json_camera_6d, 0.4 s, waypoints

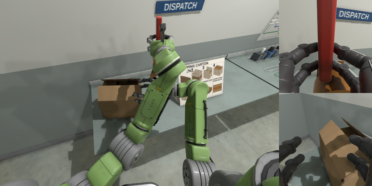R -1 -12 551, -93 0 36, 26 -69 68, 80, tips 18 -48 147, 18 48 147, -18 48 146, -18 -48 147. L 87 -240 509, 1 -67 74, 100 -6 -7, 15, tips 18 15 146, 18 -16 146, -18 -16 146, -18 16 147. Base. Camera 695, 0 -70 -72
{"right": {"position": [-0.001, -0.012, 0.551], "rotation": [-0.250, -0.726, -0.641, 0.259, -0.688, 0.678], "gripper": 0.080, "thumb": [0.018, -0.048, 0.147], "index": [0.018, 0.048, 0.147], "middle": [-0.018, 0.048, 0.146], "ring": [-0.018, -0.048, 0.147]}, "left": {"position": [0.087, -0.240, 0.509], "rotation": [-0.091, -0.741, -0.666, 0.996, -0.063, -0.067], "gripper": 0.015, "thumb": [0.018, 0.015, 0.146], "index": [0.018, -0.016, 0.146], "middle": [-0.018, -0.016, 0.146], "ring": [-0.018, 0.016, 0.147]}, "base": [0.000, 0.000, 0.000]}

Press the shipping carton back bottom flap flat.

{"right": {"position": [-0.108, -0.059, 0.598], "rotation": [-0.195, -0.741, -0.643, 0.389, -0.660, 0.642], "gripper": 0.080, "thumb": [0.018, -0.049, 0.147], "index": [0.018, 0.048, 0.147], "middle": [-0.018, 0.048, 0.147], "ring": [-0.018, -0.048, 0.147]}, "left": {"position": [0.080, -0.232, 0.523], "rotation": [0.022, -0.724, -0.690, 0.999, -0.008, 0.040], "gripper": 0.001, "thumb": [0.018, -0.008, 0.134], "index": [0.017, 0.016, 0.129], "middle": [-0.019, 0.018, 0.128], "ring": [-0.019, -0.021, 0.125]}, "base": [0.000, 0.000, 0.000]}
